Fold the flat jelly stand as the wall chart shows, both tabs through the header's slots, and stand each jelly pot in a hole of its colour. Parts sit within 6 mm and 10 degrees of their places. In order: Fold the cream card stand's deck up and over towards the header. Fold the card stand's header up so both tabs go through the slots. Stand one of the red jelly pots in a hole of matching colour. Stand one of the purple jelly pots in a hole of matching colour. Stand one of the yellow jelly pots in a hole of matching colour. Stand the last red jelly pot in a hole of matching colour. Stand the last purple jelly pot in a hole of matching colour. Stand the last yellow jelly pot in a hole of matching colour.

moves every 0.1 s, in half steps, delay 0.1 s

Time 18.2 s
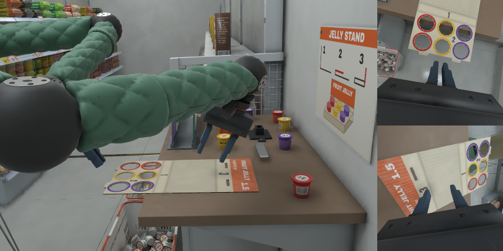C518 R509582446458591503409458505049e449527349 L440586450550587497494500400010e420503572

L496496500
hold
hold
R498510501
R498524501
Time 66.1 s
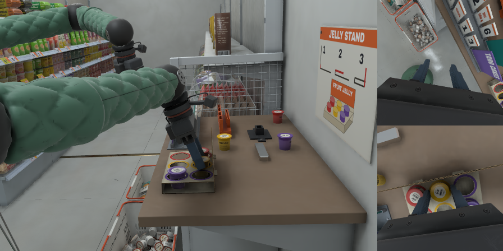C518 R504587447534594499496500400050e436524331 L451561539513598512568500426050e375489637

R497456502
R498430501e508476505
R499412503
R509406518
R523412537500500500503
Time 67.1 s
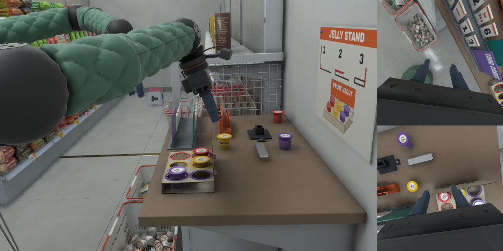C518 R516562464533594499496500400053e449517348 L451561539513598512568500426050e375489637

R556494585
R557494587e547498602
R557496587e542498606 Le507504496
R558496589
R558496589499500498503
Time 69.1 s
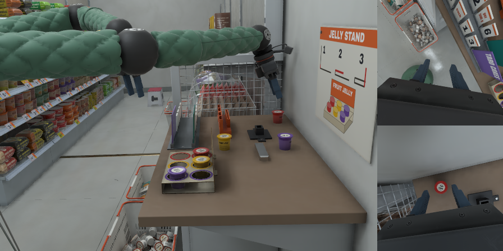C518 R577572552534594498496499400056e462516467 L451561540514598512568499426050e375488637

R493514493
hold
hold
hold
R492508495
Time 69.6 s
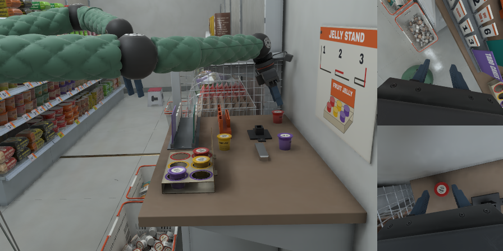C518 R577576552534594498496500400056e462519468 L451561539514598512568499426050e375488637

R491520494
R490532492
R492536491500500500497
R491530494
R492520495
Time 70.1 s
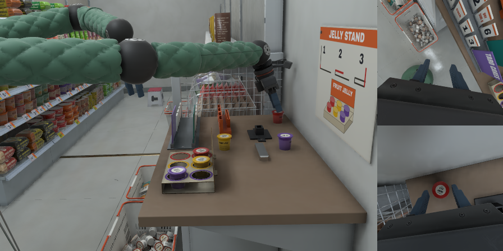C518 R577584551534594498496499400056e461522468 L451561539514598512568499426050e375489637

R492508495
hold
R493494493
hold
hold
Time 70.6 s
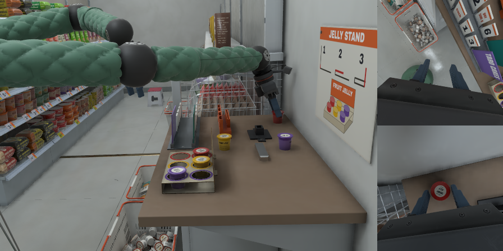C518 R577587551534594498496499400053e461524469 L451561539514598512568499426050e375488637

hold
R492494495502500499497
hold
hold
R492496495500500500497
hold
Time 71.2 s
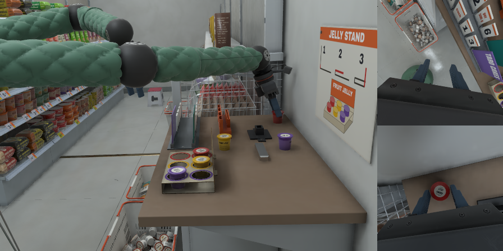C518 R577587551534594498496500400050e461524468 L451561539514598512568499426050e375488637

R492494495500500500497
hold
R493494493500500500497
hold
hold
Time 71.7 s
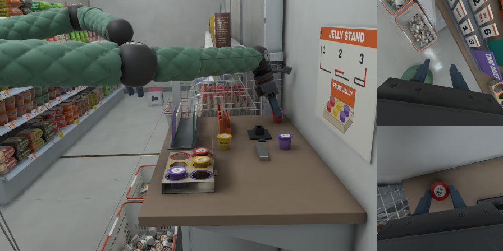C518 R577587551534594498496499400044e461524469 L451561539514598512568499426050e375488637

R492484495
R492468495
R489444490
R482422483
R473416472
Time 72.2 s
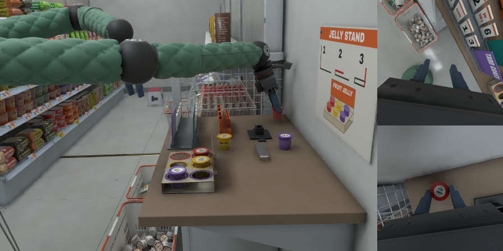C518 R576581551534594498496499400043e462521466 L451561540514598512568499426050e375488637

R459426457503500501500
R446448444e520500407
R436468431e519514401
R427486425e513518395
R426494426e506514400
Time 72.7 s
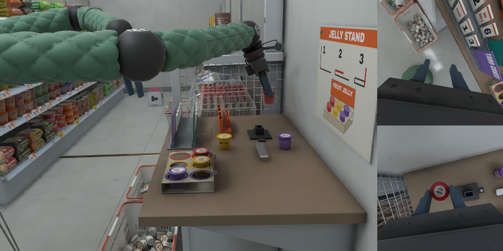C518 R564565539535594499496500400043e470516436 L451561539514598512568499426050e375489637

R424498423
R424500423
R425498424
R424500423
R425500424
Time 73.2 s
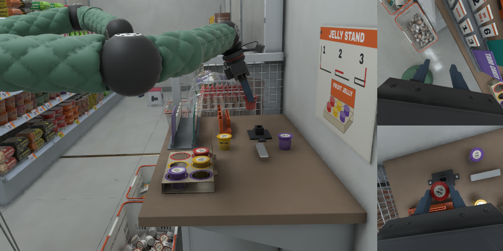C518 R543565516535594499496500400043e469518399 L451561539514598512568499426050e375489637

R423500426
R424500427
R426498426
R425498424
R423498426
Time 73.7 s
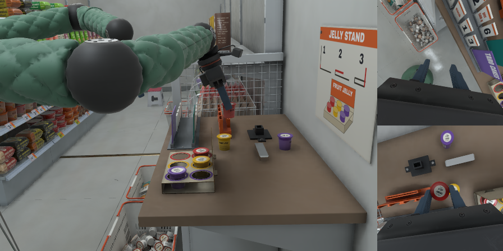C518 R525565498535594499496500400043e464518379 L451561539513598512568500426050e375489637

R424498427
R426498426
R425500424
R423500426
R428506430
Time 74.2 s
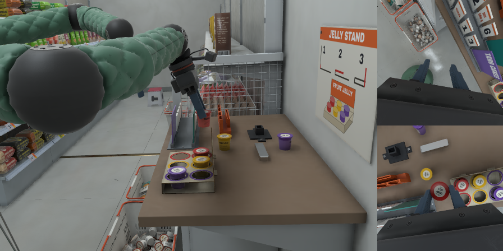C518 R505565477535594499496500400043e454519356 L451561539513598512568500426050e375489637

R434520435
R448534450
R470540474 L498498501
R489532493
R496516500
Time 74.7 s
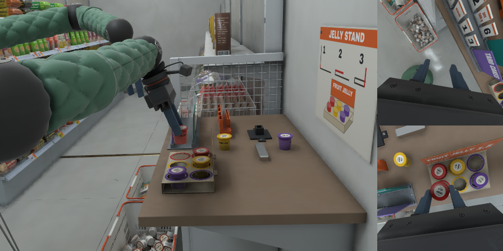C518 R490573463534594499496500400043e444522340 L451561539514598512568500426050e375489637

hold
hold
R494510499e504502507
R494526499
R494538499
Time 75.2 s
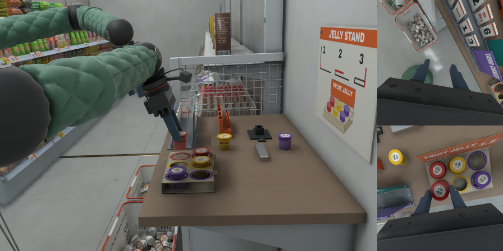C518 R490575462534594499496500400043e443522340 L451561539513598512568500426050e375489637

R496546500
R498538501
R498526501499500498507
R497510499
R496500500500500500500
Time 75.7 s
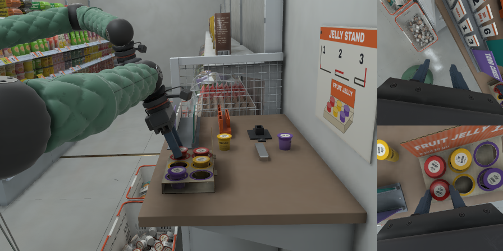C518 R490586462534594499496500400043e443525340 L451561539513598512568500426050e375489637

hold
hold
hold
R498478501
R498456501
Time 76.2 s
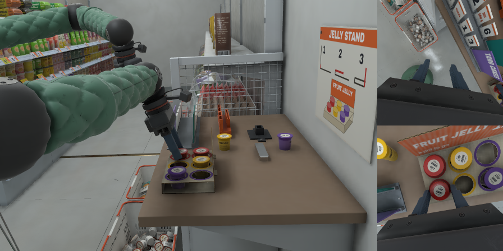C518 R490586462534594499496500400050e443526340 L451561539513598512568500426050e375489637

R497430502
R499412503499500503500
R516408507499500506500e517466520
R540418515501500506503
R569448523501500506500
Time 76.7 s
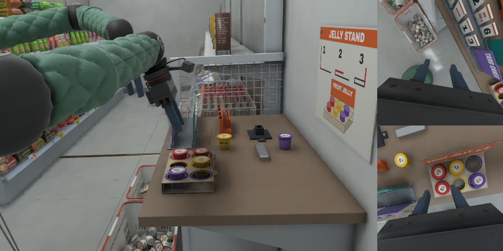C518 R493566463532595499496500400050e444519341 L451561539514598512568500426050e375489637

R588478528499500506504
R597492531499500503500
R598496533499500503500
R600496532500500504500
R600496532
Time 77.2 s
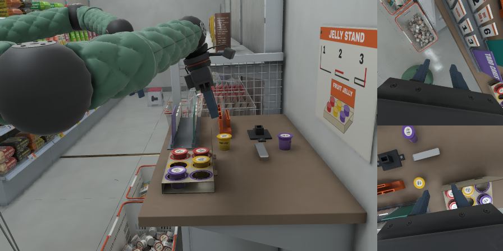C518 R517562471526596499496500400054e453517353 L451561539513598512568500426050e375489637

R600496532501500502500e538502580
R597498531499500503503e537498583
R600496532499500503500
R597498531499500503500
R598498533501500502500
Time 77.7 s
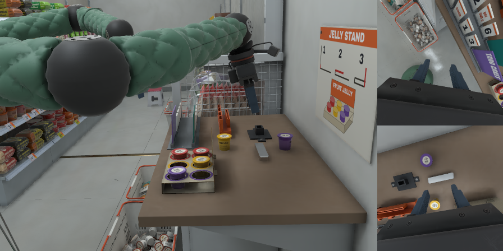C518 R545562479522598499496500400054e461516372 L451561539513598512568500426050e375490637

R593512529501500502500
R576538523499500503500
R556560517499500503500
R530562510499500503500
R509548504
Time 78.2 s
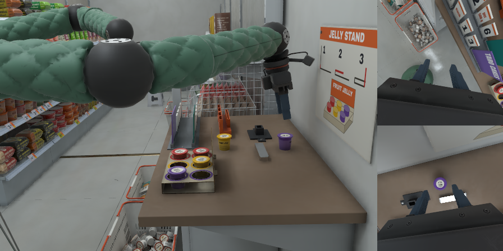C518 R566571485517598499496500400057e467519393 L451561539513598512568500426050e375489637

R497524499
hold
hold
hold
hold
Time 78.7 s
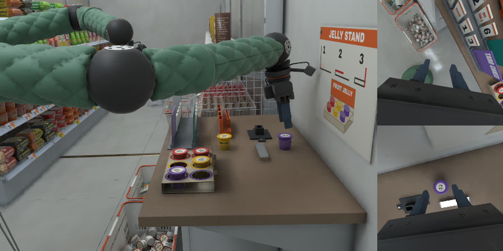C518 R567576486517598499496500400057e468522395 L451561539514598512568500426050e375489637

hold
hold
R497496499
hold
hold
hold
